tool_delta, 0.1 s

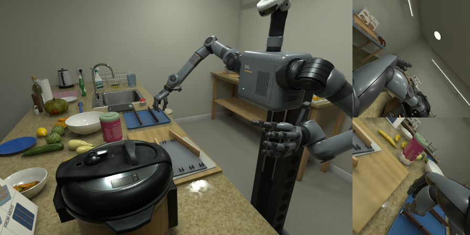R -117 466 1259, -7 100 6, -88 -3 -48, 23, tips 16 27 124, 25 67 125, 6 67 125, -13 40 66. L 229 247 483, -98 -17 7, 6 6 100, 96, tips 17 13 122, 29 -106 123, 6 -107 125, -18 -107 121. Base. Camera 598, -1 39 92, 100 2 0

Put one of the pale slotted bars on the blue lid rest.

R551505495499510497499t500500500i500500500m500500500r500500500 L500500500
